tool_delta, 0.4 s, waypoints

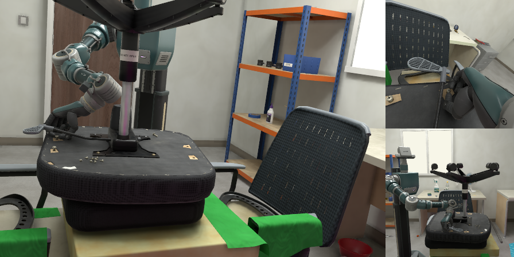R -384 329 1171, -17 94 -30, -96 -9 27, 4, tips 19 33 106, 19 60 108, 6 44 73, -10 40 66, -21 40 59. Camera 1144, 2 21 98, 99 -11 0

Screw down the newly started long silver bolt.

R500500499500500500496t490503500i508495499m500500500r500500499l500500500
